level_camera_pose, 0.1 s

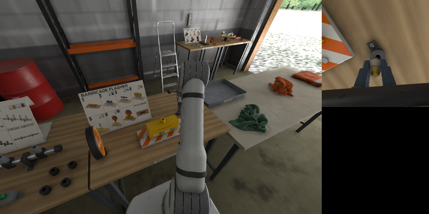R 144 624 706, 0 100 0, -1 0 100, 20. Base. Camera 1559, 0 66 75, 100 0 0
R536656427500600500499500600020 B500500500

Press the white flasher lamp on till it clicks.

R530647418500600500499500600000
